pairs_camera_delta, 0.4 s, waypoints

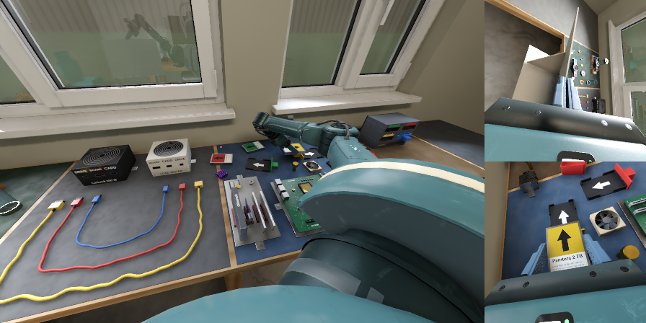R 234 -68 754, 74 45 49, 15 60 -78, 69. L -550 198 -211, -68 29 68, -2 -93 38, 2. Base. Head -42 38. Camera 463, 0 -79 -62

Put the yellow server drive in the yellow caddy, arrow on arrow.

R: position x=+61 y=-8 z=+2 rotation rx=-4.7 ry=-3.5 rz=+4.5 grip=-9 | L: position x=+0 y=-1 z=-1 rotation rx=+0.7 ry=+0.3 rz=+0.3 grip=-2 | base forward=+0 left=+0 turn_left=+0.0
